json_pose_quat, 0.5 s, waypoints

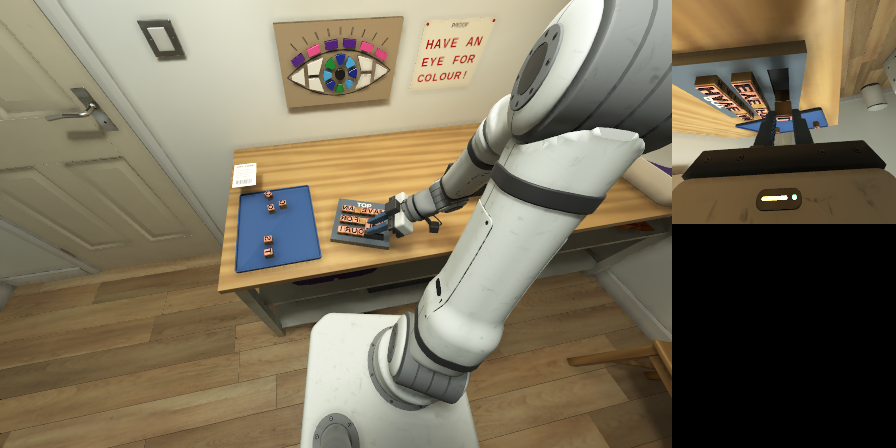R 398 61 68, 9 69 -72, -99 14 0, 23. Camera -3 153 620, 59 2 -80, 3 -100 0
{"arm": {"position": [0.398, 0.061, 0.068], "rotation": [0.281, -0.610, 0.699, 0.246], "gripper": 0.023}}

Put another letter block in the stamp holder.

{"arm": {"position": [0.400, 0.060, 0.058], "rotation": [0.280, -0.613, 0.696, 0.247], "gripper": 0.000}}
